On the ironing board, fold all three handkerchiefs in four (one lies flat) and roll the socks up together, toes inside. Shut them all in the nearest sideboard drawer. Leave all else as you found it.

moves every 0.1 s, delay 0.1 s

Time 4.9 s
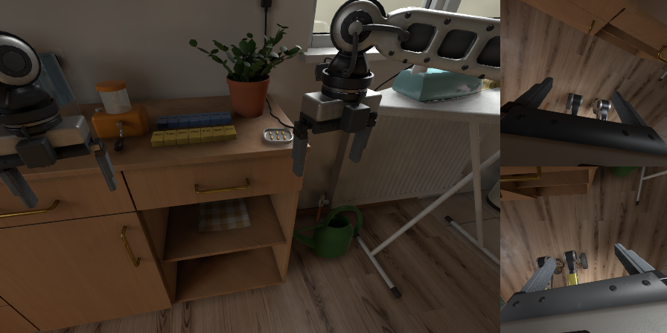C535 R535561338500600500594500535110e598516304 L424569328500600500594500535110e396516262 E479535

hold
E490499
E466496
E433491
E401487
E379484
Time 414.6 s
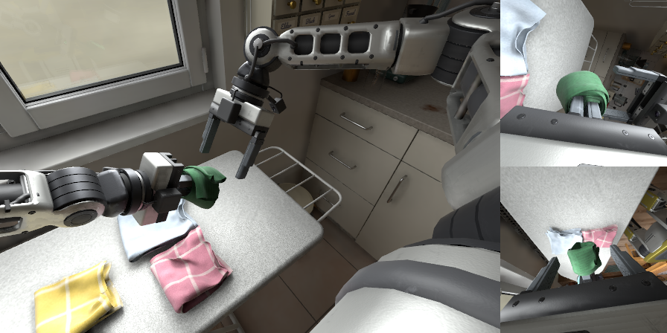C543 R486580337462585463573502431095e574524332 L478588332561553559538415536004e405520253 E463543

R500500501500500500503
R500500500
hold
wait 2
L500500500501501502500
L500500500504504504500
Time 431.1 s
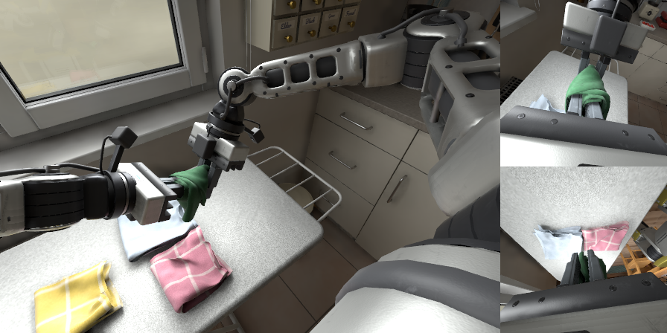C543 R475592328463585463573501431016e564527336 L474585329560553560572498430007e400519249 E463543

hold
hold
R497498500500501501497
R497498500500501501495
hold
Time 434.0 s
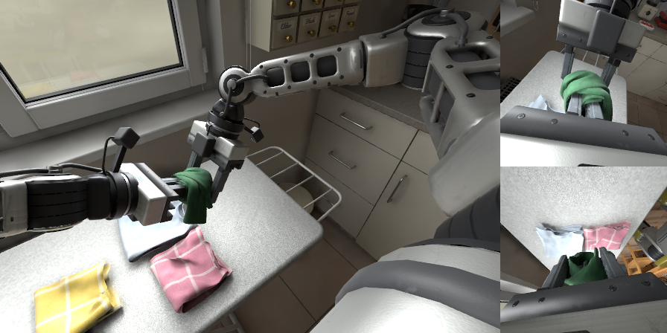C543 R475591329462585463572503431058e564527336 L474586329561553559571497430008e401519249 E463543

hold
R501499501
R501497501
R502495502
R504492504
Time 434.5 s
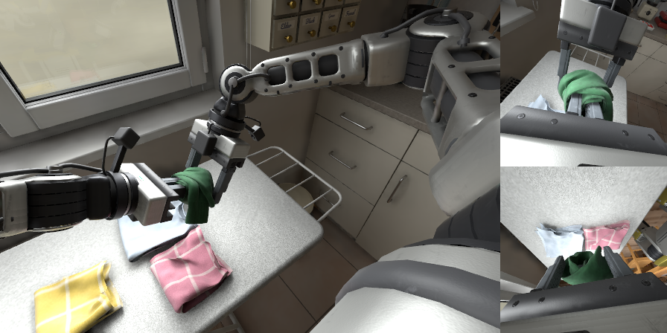C543 R475590329462585463572503431072e565527335 L475586329561553559571497430008e401519249 E463543

R506489505500500500503
R507485506
R507484507
R507483507
R506483506
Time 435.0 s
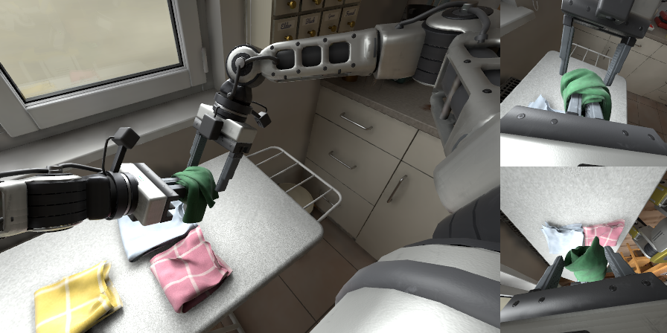C543 R479583332462585463572503431075e568525334 L475586329561553559571497430008e401519249 E463543

R504484504
R502485502500500500497
R500485500500500500497
R498486497
R494487494
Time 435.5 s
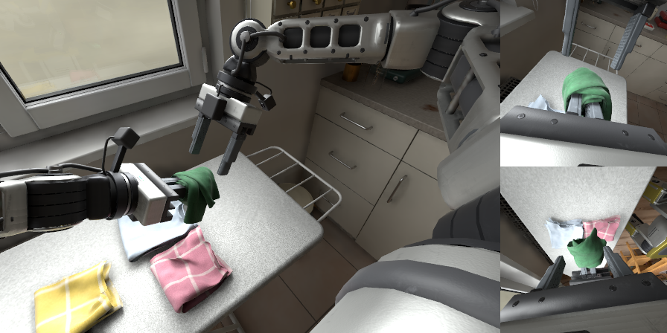C543 R480575334461585463572503431072e570523333 L474586329561553559571497430008e401519249 E463543

R491487492500500500494
R490489491e494491501
R490492491500500500497
R490495491
R490498491500500500497
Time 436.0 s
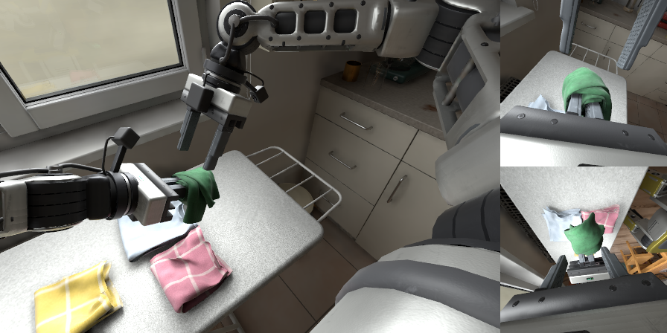C543 R475569329462585463572503431063e567519334 L474586329561553560571497430008e401519249 E463543

R490499491
R489500490
R489500490
R490500491500500500497
R493500494
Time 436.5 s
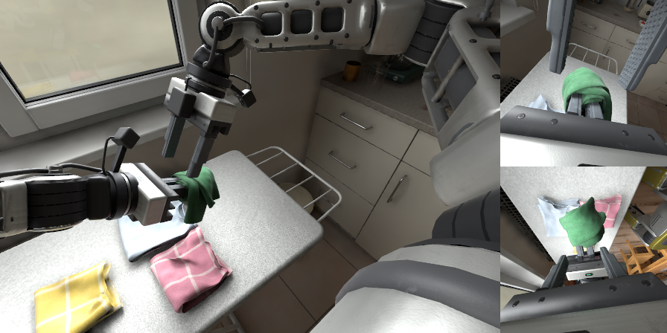C543 R470569324462585463572503431057e563518335 L474586329561553559571497430008e401519249 E463543

R496500496
hold
hold
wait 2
R499500500
hold
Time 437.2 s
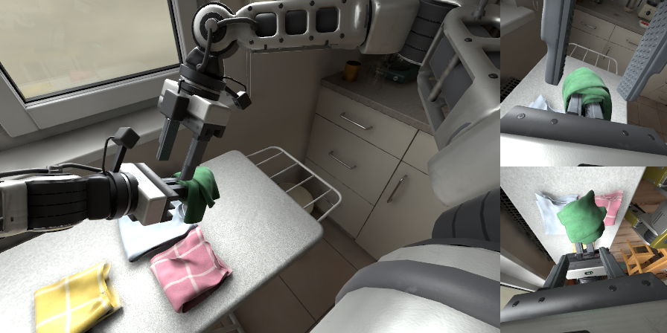C543 R468569323462585463572503431057e561518336 L474586329561553559571497430008e401519249 E463543

R499502499500500500497
R499504498
R498505497499500500497
R498505497
R498505498
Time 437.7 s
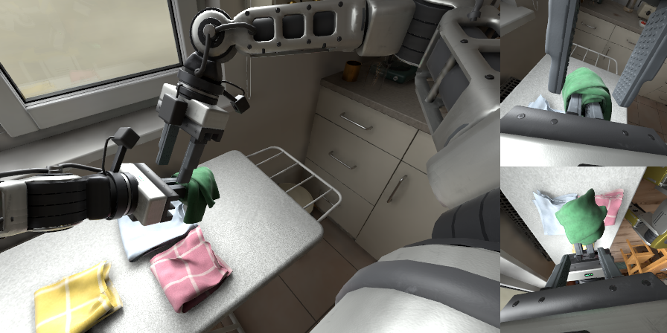C543 R467571322462584463572502431051e560518336 L474586329561553559571497430008e401519249 E463543

R498505497
R498505497
R498505498
R498504498
R497504498
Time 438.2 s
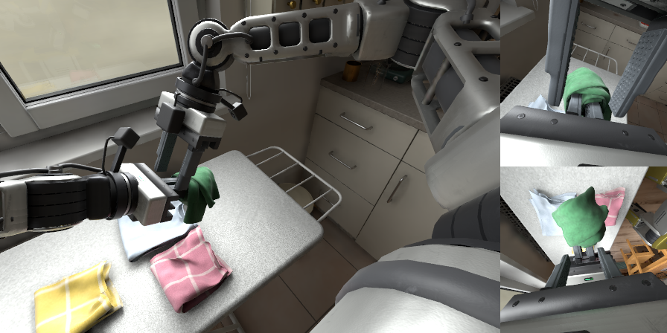C543 R466573321462584463572502431051e559519336 L474586329561553559571497430008e401519249 E463543

R497505498
R498505498500500500497
R498505498
R498505498
R498505498
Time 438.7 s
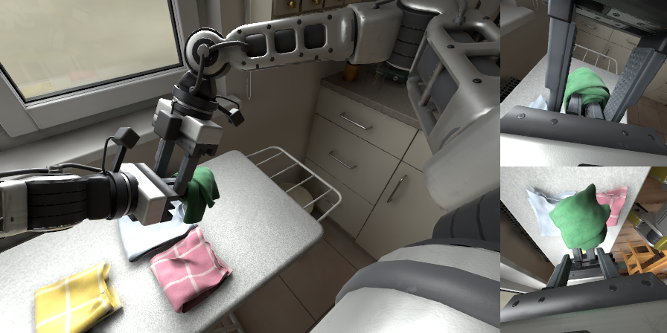C543 R465576319462584463572502431048e557520337 L474586329561553559571497430008e401519249 E463543

R498505498
R498505498
R498505498
R498504498
R498503498
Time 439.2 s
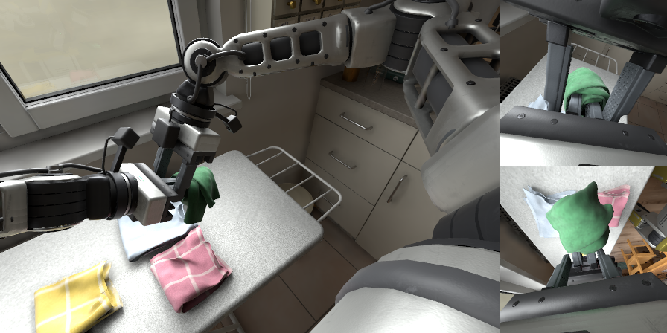C543 R464578318462584463572502431048e556521337 L474586329561553559571497430008e401519249 E463543

R499502499
hold
R500500500500500500496
R500500500e499497500
Re499497500
hold
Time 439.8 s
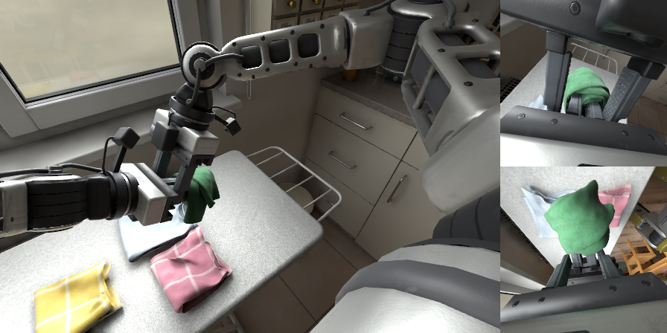C543 R463579318462584463572502431048e556521337 L475586329561553559571497430008e401519249 E463543

hold
hold
R500500500500500500497
hold
hold
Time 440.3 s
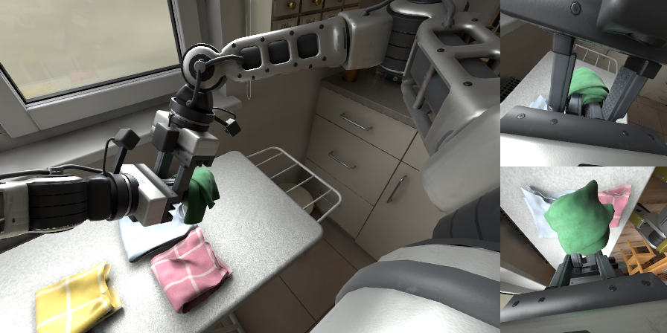C543 R463580318462584463572502431041e555521337 L474586329561553560571497430008e401520249 E463543

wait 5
L500499499
L499498498
L498498497
L497498497
L497497497
R500500500500500500497 L497497497
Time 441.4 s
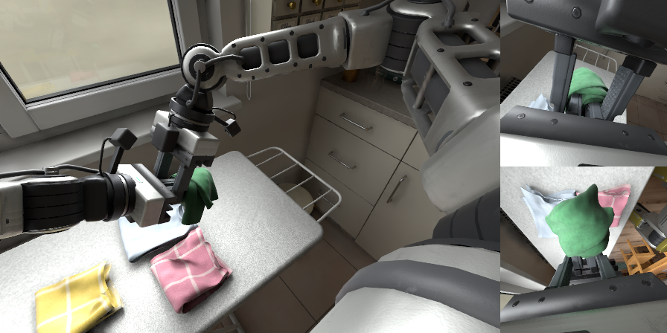C543 R463580318462584463572502431042e555521337 L474586328561553559571497430008e400519249 E463543

R500500501501500500508 L497497497
L498497497
L497497497
R500501501 L497497497
L497497496
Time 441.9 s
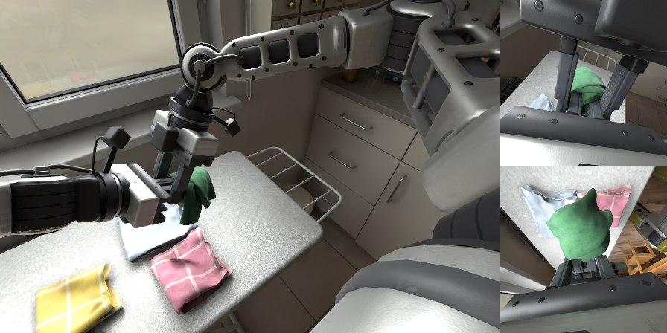C543 R463579318462584463572502431040e555521337 L472584327561553560571497430008e399517247 E463543

L497497496
L497497497
L497498497
L497498497
hold
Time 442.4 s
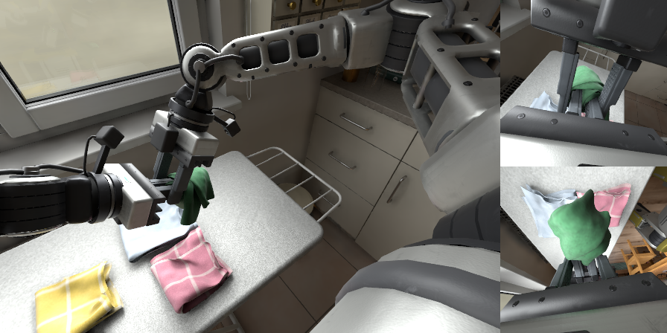C543 R463579318462585463572503431040e555521337 L471583325561553560571497430008e398516246 E463543

hold
hold
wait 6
R501501501500500500503 L499499499500500500503
hold
hold
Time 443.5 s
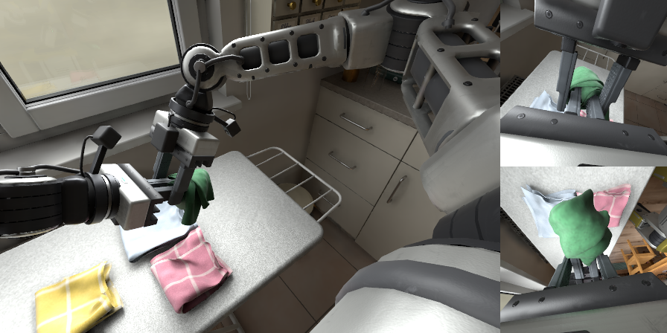C543 R463580318462584463572502431043e555521337 L470583325561553559571497430010e398516245 E463543

R500500500 L500500500
R500500500500500500504 L500500500500500500503
hold
hold
hold
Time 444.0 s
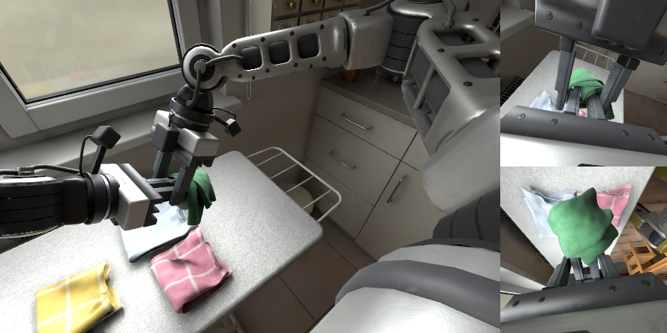C543 R463580318461584463572503431047e556521337 L470583325561553559571497430013e398515245 E463543

hold
hold
hold
hold
hold
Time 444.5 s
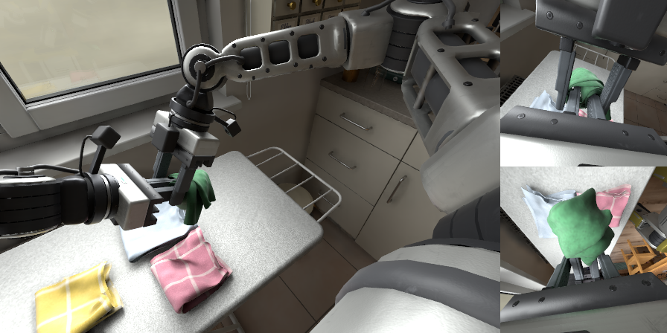C543 R463580318461584463572503431047e556521337 L470583325561553559571497430013e398515245 E463543

hold
hold
hold
hold
hold
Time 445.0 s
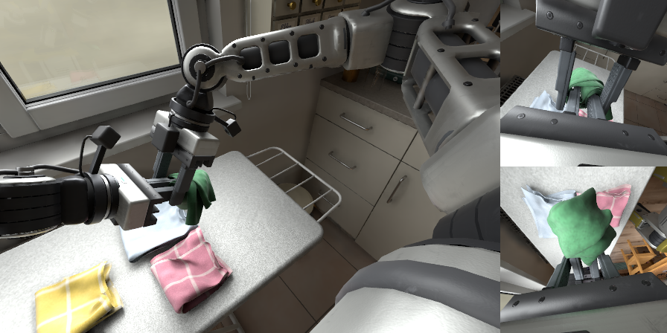C543 R463580318461584463572503431047e556521337 L470583325561553559571497430013e398515245 E463543

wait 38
R500500500500500500497
R500500500500500500496 L499499499
L498499499
L498498498
L497498498
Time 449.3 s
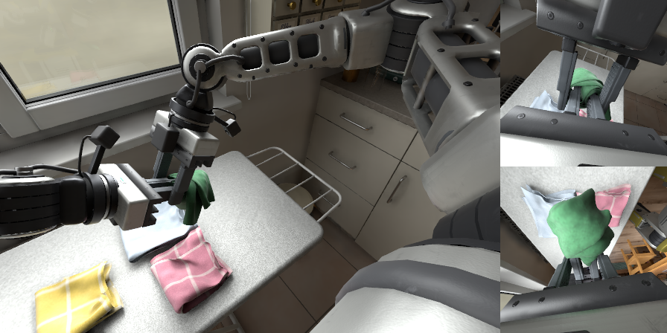C543 R463580318461584463572503431044e556521337 L470582325561553559571497430012e398515245 E463543

hold
R501501501500500499503 L498499498
hold
R500500501500500500497
R500500500
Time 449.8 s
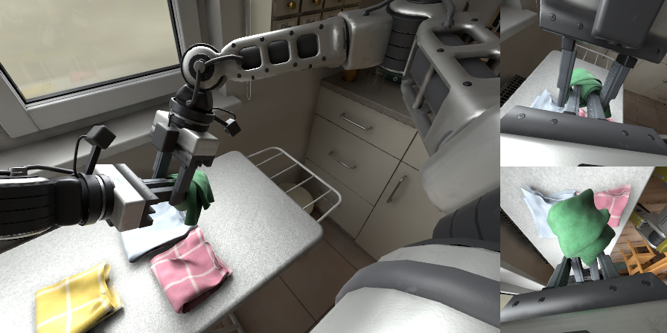C543 R463580318462585463572502431047e555521337 L469582324561553560571497430013e397515244 E463543

hold
hold
hold
hold
R500500500500500500503
hold
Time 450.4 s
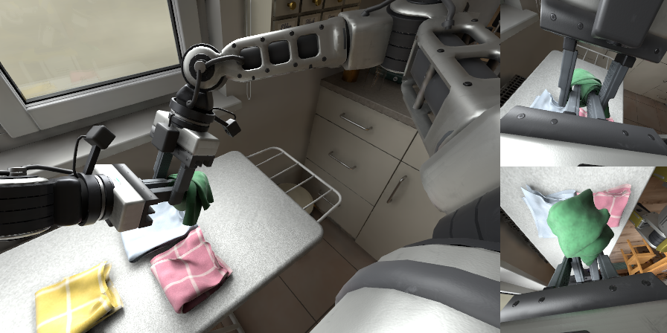C543 R463580318461584463572502431045e556521337 L469582324561553559571497430013e397515244 E463543

R500500500500500500497
hold
hold
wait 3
R500500500500500500504
R499499499500500500511
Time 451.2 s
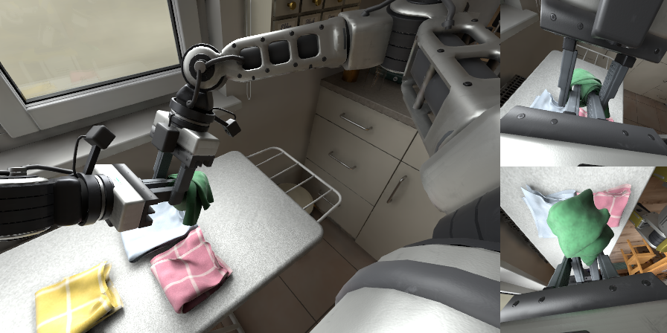C543 R463580318461584463572502431045e556521337 L469582324561553559571497430013e397515244 E463543

R499497499
R499496499500500500504
R500493500
R502490501500500500504
R504487504
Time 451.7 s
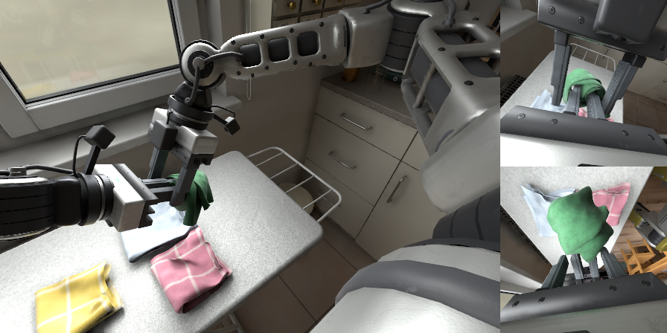C543 R463578318462584462572502431060e555520337 L469582324561553559571497430013e397515244 E463543

R505485505500500500503
R506484506
R507484507500500500504
R508485508
R509489508500500499506
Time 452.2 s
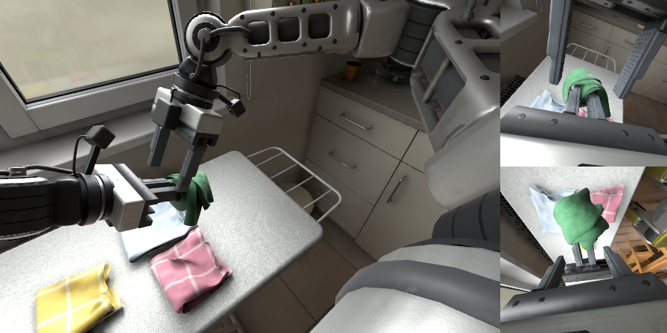C543 R466570320461584463572502431071e559518336 L469582324561553559571497430013e397515244 E463543

R509494508
R510498508500500500509
R511501509
R512503510500500500507
R511504510
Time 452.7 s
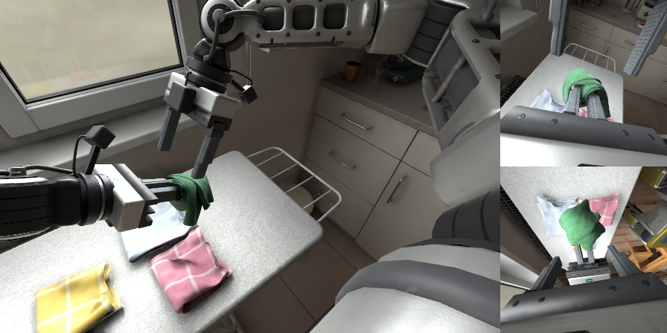C543 R471567325462585463572502431086e564519335 L469582324561553559571497430013e397515244 E463543

R510505508500500500504e508500497
R508508505
R507511504500500500503
R505514503
R503513502
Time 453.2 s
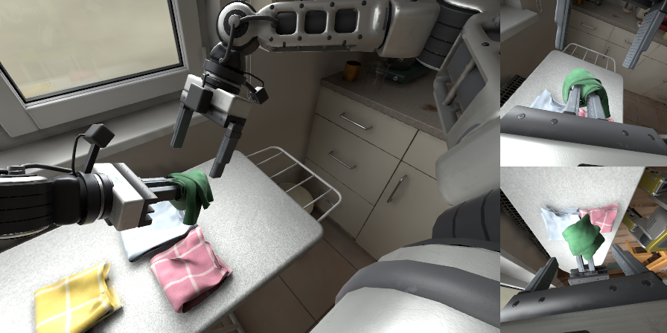C543 R476570329462584463572502431100e568520334 L469581324561553559571497430013e397514244 E463543

R502510501
R501506500
R500503500
R500501500
hold
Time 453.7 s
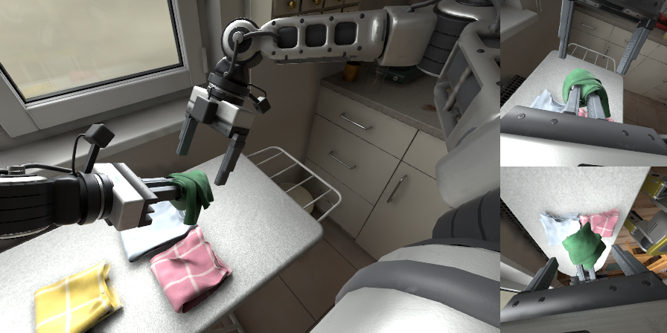C543 R477575329462584463572502431100e568521334 L469581324561553559571497430013e397514244 E463543

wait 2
R500501499
R499502498500500500503
R498505497
R496508496
R496510495
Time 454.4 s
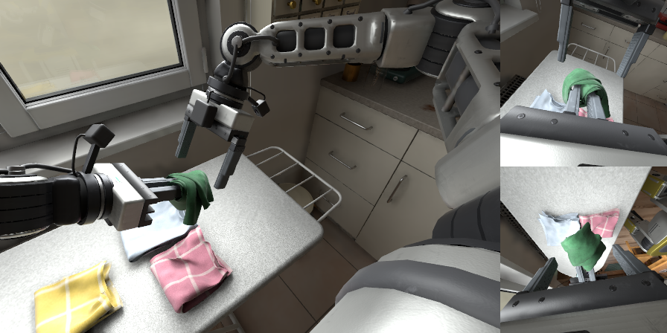C543 R477576328462584463572502431103e568522334 L469581324561553559571497430013e397514244 E463543

R496511494
R495511494
R495512494
R494513494
R494513494
